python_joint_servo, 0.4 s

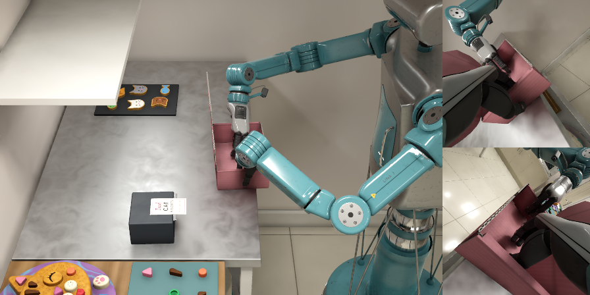R joints 70 21 -60 75 84 -69 -56, 558 -39 899, 18 3 -98, -9 100 2, 30, tips 15 25 125, 21 69 125, 4 69 125. L joints 56 27 -37 89 74 -83 -48, 534 121 913, 11 -2 -99, -9 100 -3, 20, tips 16 -35 123, 21 -70 125, 4 -70 125. Torso joints 282. Base. Camera 571 1429 2015, 2 -80 -60, -100 -2 0
right.servo_j([1.228, 0.364, -1.049, 1.316, 1.459, -1.203, -0.979])
right.gripper.move(0.030)
right.move_thumb(0.015, 0.025, 0.125)
right.move_index(0.021, 0.069, 0.125)
right.move_middle(0.004, 0.069, 0.125)
left.servo_j([0.975, 0.480, -0.640, 1.554, 1.298, -1.445, -0.841])
left.gripper.move(0.020)
left.move_thumb(0.016, -0.035, 0.123)
left.move_index(0.021, -0.070, 0.125)
left.move_middle(0.004, -0.070, 0.125)
torso.move(0.282)
base.move(0.000, 0.000, 0.000)

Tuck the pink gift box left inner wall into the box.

right.servo_j([1.216, 0.354, -1.065, 1.294, 1.441, -1.194, -0.986])
right.gripper.move(0.040)
right.move_thumb(0.017, 0.023, 0.125)
right.move_index(0.022, 0.086, 0.127)
left.servo_j([0.897, 0.496, -0.548, 1.519, 1.422, -1.377, -0.973])
left.gripper.move(0.003)
left.move_thumb(0.016, -0.044, 0.120)
left.move_index(0.020, -0.061, 0.123)
left.move_middle(0.004, -0.065, 0.124)
